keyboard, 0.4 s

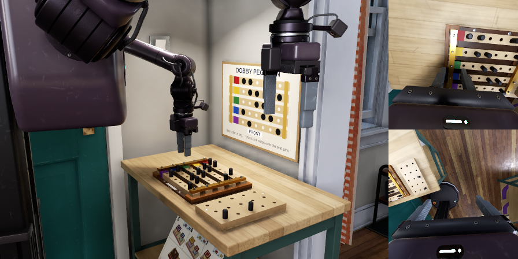R 160 121 608, 0 100 0, 29 0 -96, 110. L -39 353 1146, 0 100 0, 51 0 -86, 37. Base. Camera 1252, 0 24 97, 100 1 0

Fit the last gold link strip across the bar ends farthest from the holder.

R> s1 L> d15 r52 s29 z34
